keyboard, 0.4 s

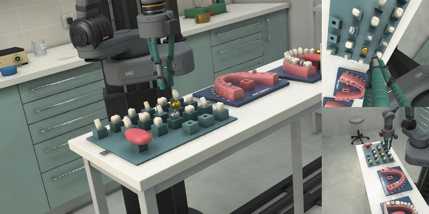R -36 323 1152, -1 100 0, -98 -1 -21, 23. Base. Camera 390, -5 32 94, 99 14 0

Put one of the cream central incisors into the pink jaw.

> a40 f6 s12 q20
